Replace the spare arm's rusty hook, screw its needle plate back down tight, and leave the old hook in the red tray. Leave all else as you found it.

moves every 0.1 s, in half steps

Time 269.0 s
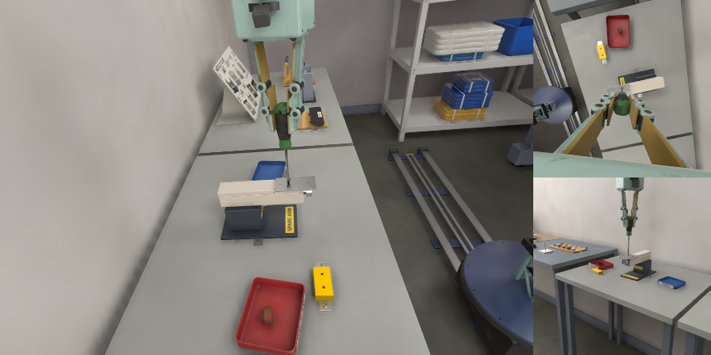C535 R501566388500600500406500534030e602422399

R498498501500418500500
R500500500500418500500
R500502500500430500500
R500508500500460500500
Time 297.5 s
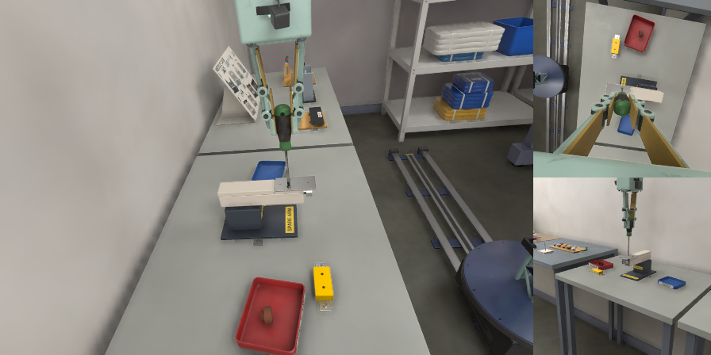C535 R501567389500600500400500496030e602423399

R499500498500430500500
R499500498500460500500
R500498500
R500498500498498501500
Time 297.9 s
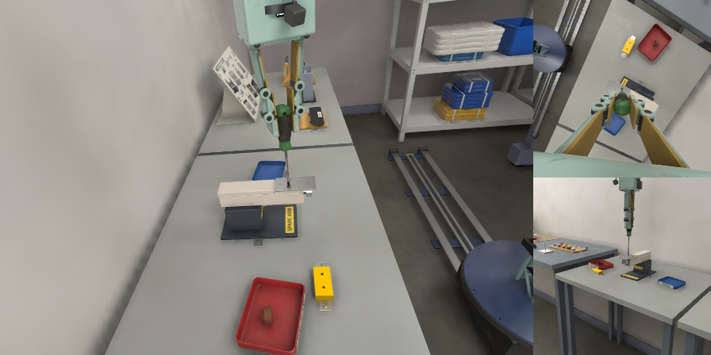C535 R500567388500600500404500471030e602423399

hold
R500500500
R500504500
R500510500
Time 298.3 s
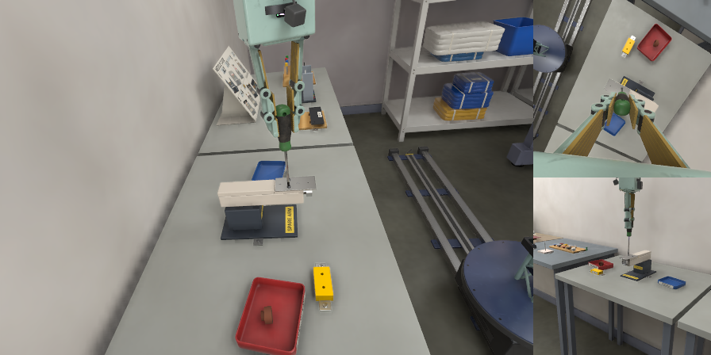C535 R501567389500600500404500470030e602423399

R500514500500510500500
R500514500500540500500
R500514500500568500500
R500514500500580500500
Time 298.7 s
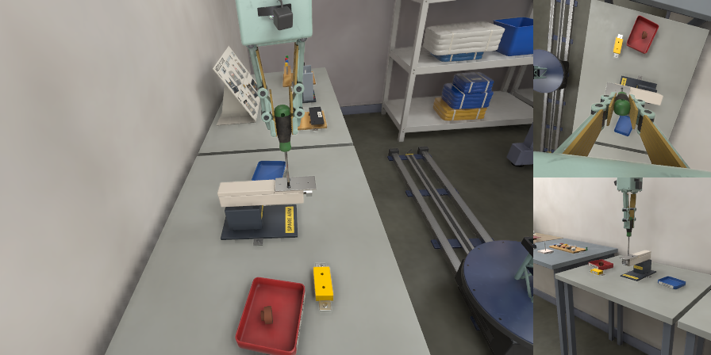C535 R501567388500600500400500504030e602423399

R501514502500582500500
R501514502500584500500
R503514501500584500500
R502514499500584500500
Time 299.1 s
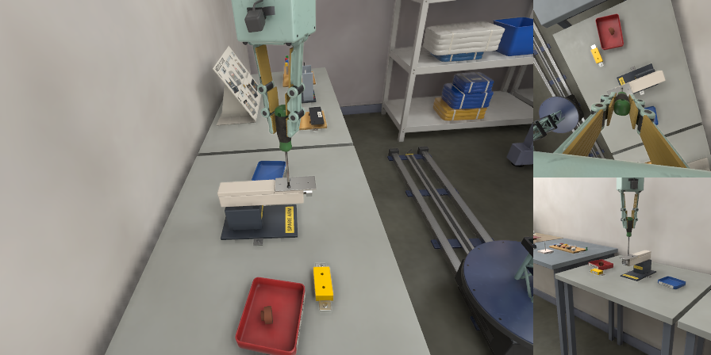C535 R501567389500600500416500555030e602423399

R500514500500584500500
R500514500500584500500
R500514500499584498500
R500514500498582501500
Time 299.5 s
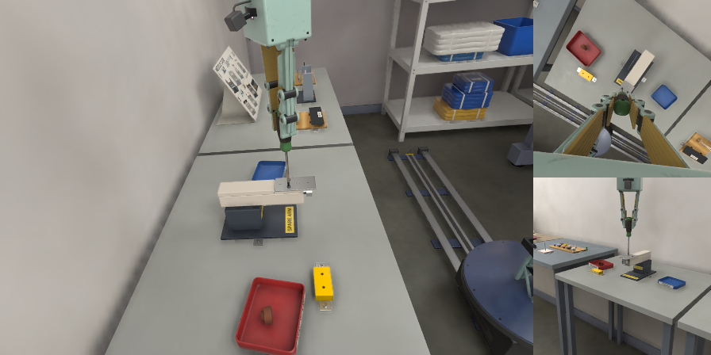C535 R501567388500600500468500595030e602423399

R503514501498564501500
R502514499500544500500
R500514500499534498500
R500514500499534498500
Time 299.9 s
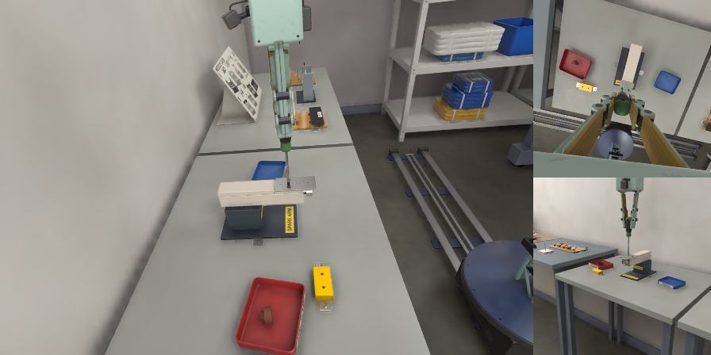C535 R501567388500600500495500600030e602423399

R503514501498534501500
R502514499500532500500
R500514500500532500500
R500514500499534498500
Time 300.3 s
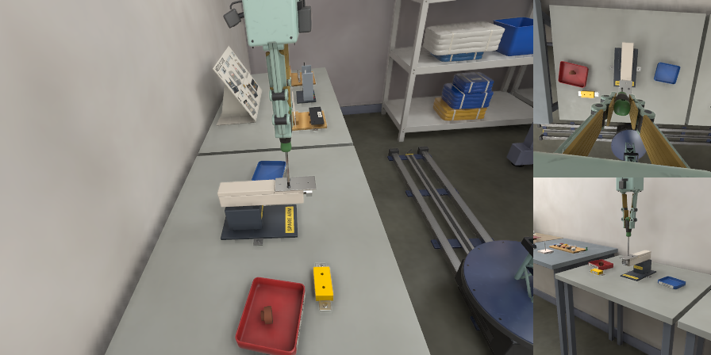C535 R501567388500600500518500598030e602423399

R501514502498534501500
R502514499498534501500
R500514500500534500500
R498500501500490500500
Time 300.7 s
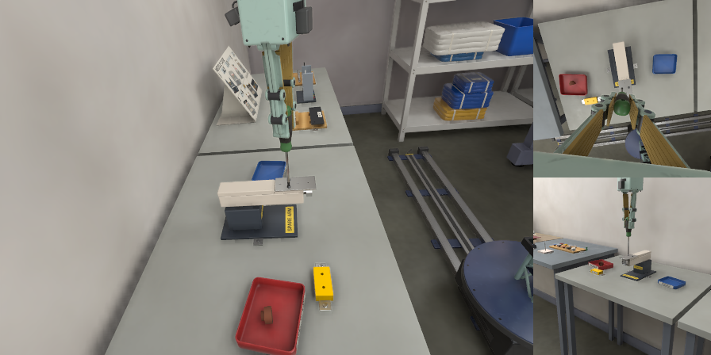C535 R501567388500600500534500594030e602423399

hold
hold
R500500500500502500500
hold
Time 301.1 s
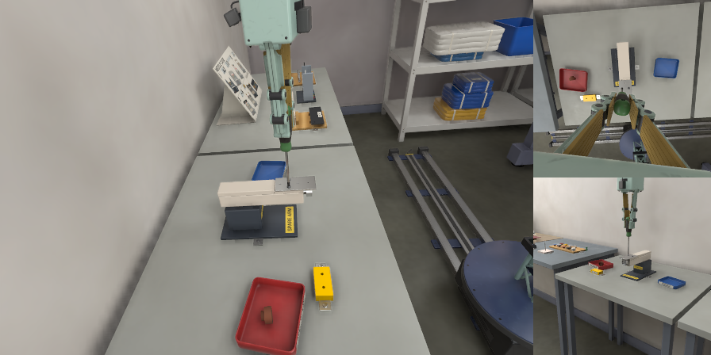C535 R501567389500600499526501597030e602423399

R499498498
R499494498500502500500
R499490498
hold
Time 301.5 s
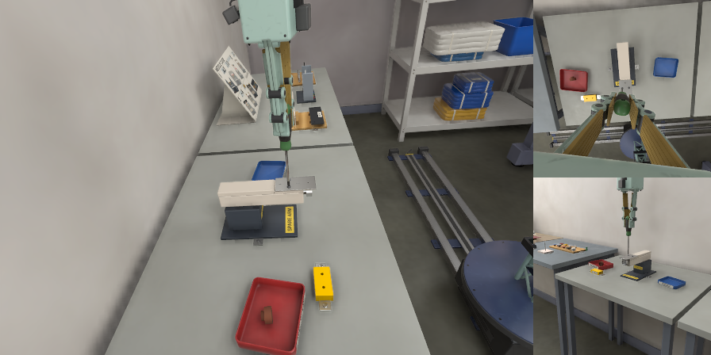C535 R501566388500600500527500596030e602423399

hold
hold
R500490500
R501480502503498501500
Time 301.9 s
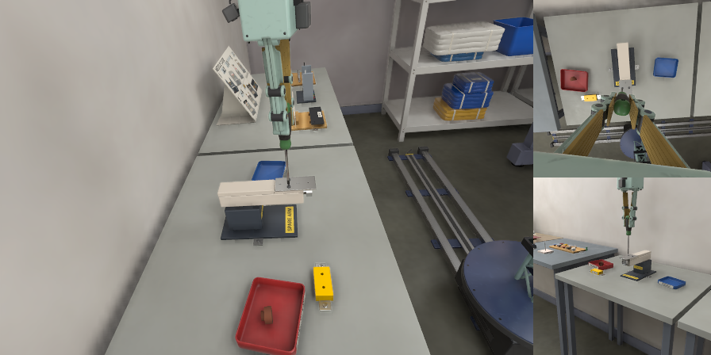C535 R501565388500600500527500596030e602422399

R506468513504492501500
R513466527508482498500
R520470550513468494500
R525484565516458491500
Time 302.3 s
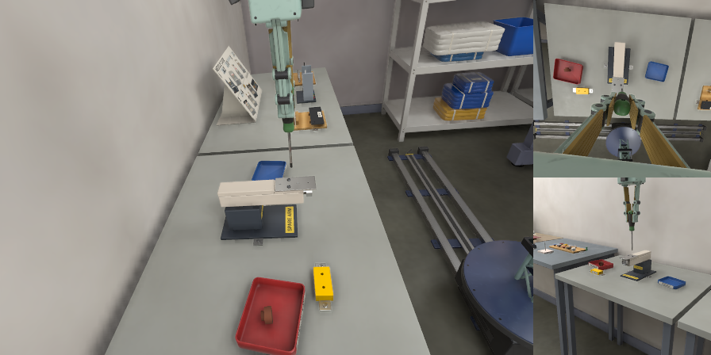C535 R504559396501600506509494599030e606418400

R528498573519452488500
R530510574520452483500
R530526574520452479500
R528542575520452477500
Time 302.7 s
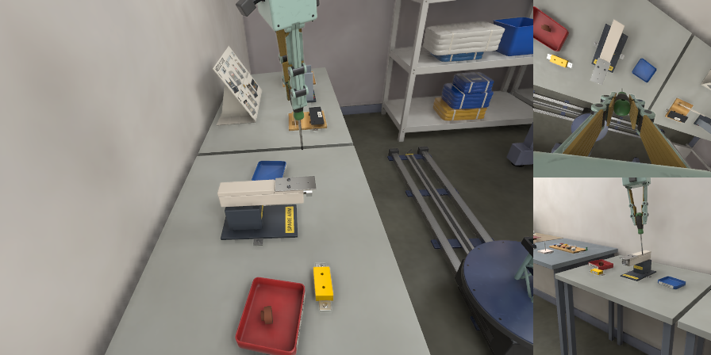C535 R510562412508598520472483595030e605419402

R528558575519454473500
R531570576518454471500
R528584575515454468500
R530596572514454464500
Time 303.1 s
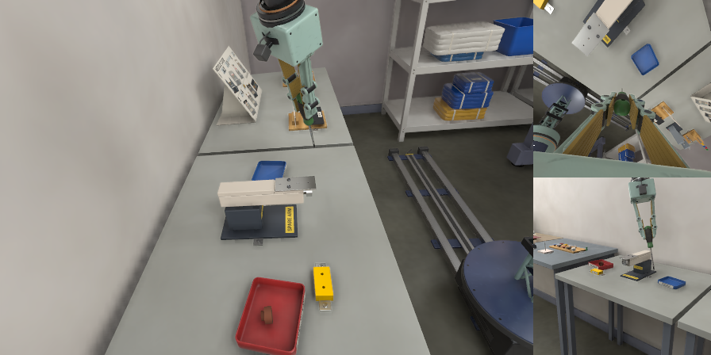C535 R516577428519592534439484577030e596429404

R530614572512454460500
R529622571512456460509
R522610556509466470500
R515586535507478481500
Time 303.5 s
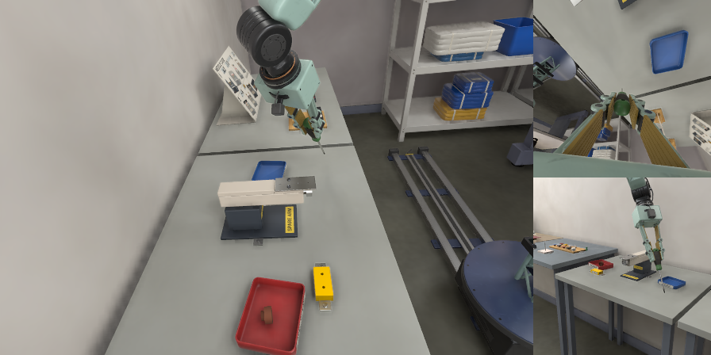C535 R521601441531583547418499557031e582448405

R507554517502488493500
R501534504
R494524489495498504500
R489526480490500507500
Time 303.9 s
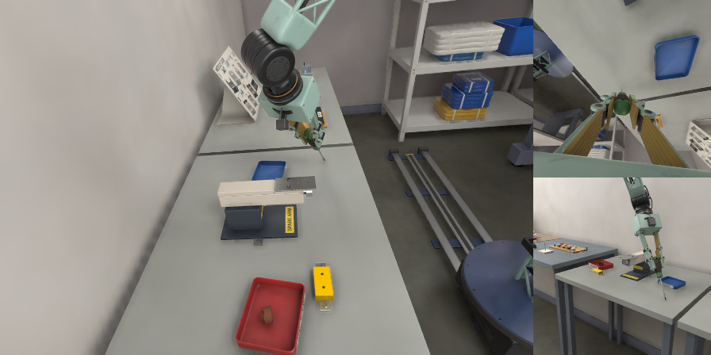C535 R521608441530583547416500554031e579454405

R486528475488500508500
R483532474484500509500
R483538474481500512500
R484542476479500513500
